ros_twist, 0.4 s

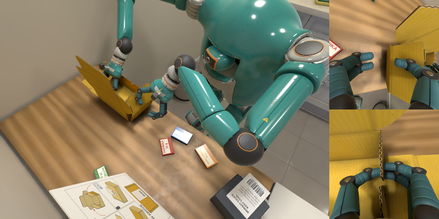R 551 -296 19, 67 17 -72, 24 -97 0, 0, tips 0 -10 129, 12 5 130, -12 5 131. L 472 -35 100, 60 -19 -78, 24 -88 40, 41, tips 0 29 130, 12 -28 131, -12 -29 130. Base. Camera 645 347 655, -34 -49 -80, -83 56 1

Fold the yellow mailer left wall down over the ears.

right_twist: {linear: {x: 0.000, y: 0.000, z: 0.000}, angular: {x: 0.00, y: 0.00, z: 0.00}}
right_gripper: {position: 0.000}
right_thumb: {thumb_x: 0.000, thumb_y: 0.000, thumb_z: 0.000}
right_index: {index_x: 0.000, index_y: 0.000, index_z: 0.000}
right_middle: {middle_x: 0.000, middle_y: 0.000, middle_z: 0.000}
left_twist: {linear: {x: 0.037, y: -0.109, z: -0.024}, angular: {x: -0.46, y: -0.34, z: 0.12}}
left_gripper: {position: 0.043}
left_thumb: {thumb_x: 0.000, thumb_y: 0.003, thumb_z: 0.000}
left_index: {index_x: 0.000, index_y: 0.000, index_z: 0.000}
left_middle: {middle_x: 0.000, middle_y: -0.002, middle_z: 0.000}
cmd_vel: {linear: {x: 0.000, y: 0.000}, angular: {z: 0.000}}
